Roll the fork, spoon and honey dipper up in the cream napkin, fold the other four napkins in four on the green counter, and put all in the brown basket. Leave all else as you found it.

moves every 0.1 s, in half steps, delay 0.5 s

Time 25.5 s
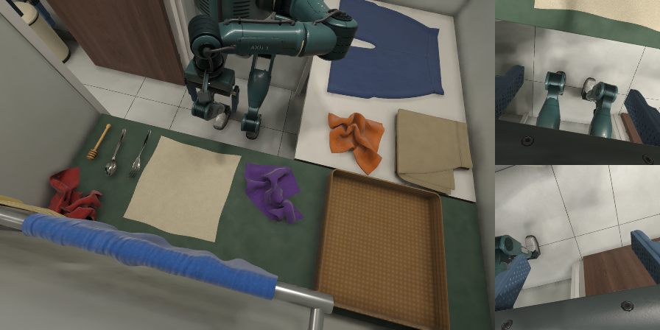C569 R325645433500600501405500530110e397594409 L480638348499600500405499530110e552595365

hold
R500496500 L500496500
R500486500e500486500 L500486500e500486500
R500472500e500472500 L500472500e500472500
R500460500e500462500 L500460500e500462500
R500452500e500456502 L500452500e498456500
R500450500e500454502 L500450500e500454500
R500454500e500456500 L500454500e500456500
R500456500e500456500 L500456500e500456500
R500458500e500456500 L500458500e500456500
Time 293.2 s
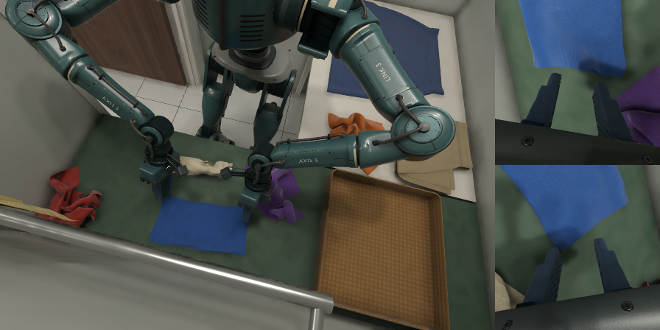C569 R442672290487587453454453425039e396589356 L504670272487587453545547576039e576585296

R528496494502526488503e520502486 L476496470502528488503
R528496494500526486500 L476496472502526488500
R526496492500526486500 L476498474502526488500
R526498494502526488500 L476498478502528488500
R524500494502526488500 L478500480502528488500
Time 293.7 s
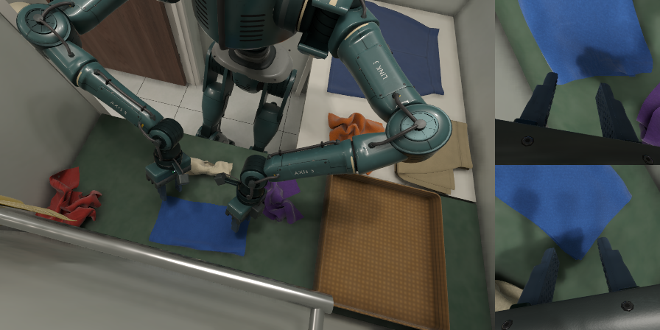C569 R449670289486589457431460439043e401591353 L498669265486590459569539561043e571582294

R524502494500526486500 L476502482502528488500
R522504494502528486500 L474504486502528488500
R524506494502528488500 L470506488502528488500
R524506494500526488500 L470506488500526488500
R524510494500526486500 L468510488500528486500
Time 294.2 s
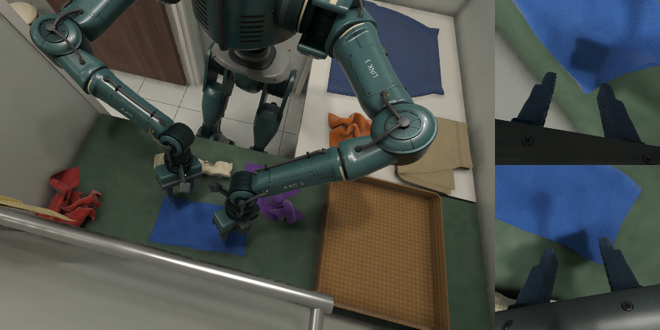C569 R456669287487592462414470459046e406594350 L491668258486592464586529542046e563581293

R522512494502526486500 L464512490502528486500e448508498
R524514494502526488500 L462514492502528488500e448508500
R526514494500528488500 L460514492502528488500
R526516492500528486500e522516494 L460516494502526488500
R524516492502526486500 L458516494502526488500
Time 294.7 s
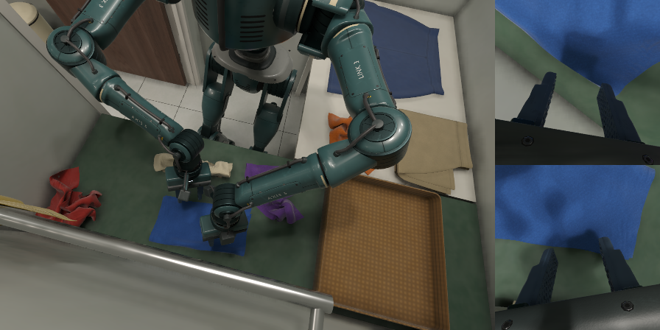C569 R463671285489593466403482482046e411598348 L483670254489594469597517518046e552582292

R522516494502522488500 L462516494502524490500
R520516494500520490500 L466516496502522490500
R514512494500516494500 L474512498500516494500
R510508496500510496500 L482508500500510496500
L492504498500506498500
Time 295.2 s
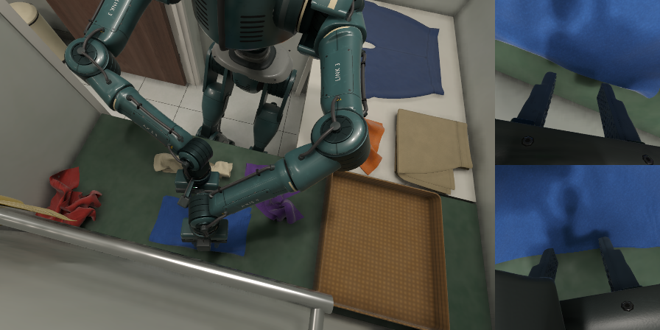C569 R469675283492595470400494508046e418603346 L472674252493596473600505493046e538586292

R502502500500502498500
R500500500
hold
hold
hold
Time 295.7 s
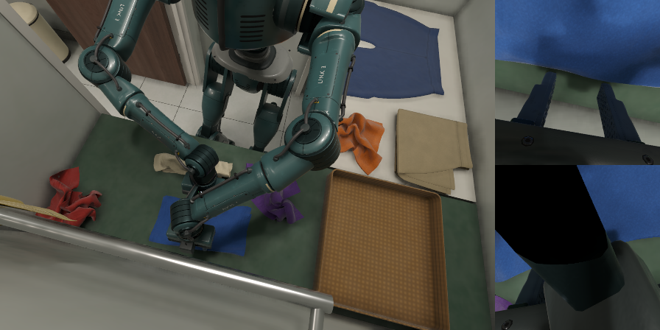C569 R473678282494596471402500520046e421606346 L466677252495597475598500480046e530591294

R500506500500498500500 L500506500
R498512502 L500512500
R498522504500496500500 L498520500498498500500
R498526504502496500500 L498526502
R498526502502496500500 L500526504500498500500
R498522502502496500500 L500522500500496500500
R498516502 L500516500
